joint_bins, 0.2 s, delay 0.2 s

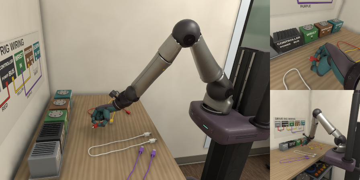R joints -12 46 -29 109 154 22 -89, 628 -85 883, 42 35 -84, 64 -77 -1, 3, tips 18 32 108, 18 57 110, 6 43 65, -9 41 58, -20 38 54. Torso joints 681. Base. Camera 651 678 1380, -24 -90 -37, -97 23 7

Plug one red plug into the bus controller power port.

103 149 114 97 128 71 187 0 128 128 128 128 128 128 128 128 128 128 128 128 128 128 128 128 128 128 128
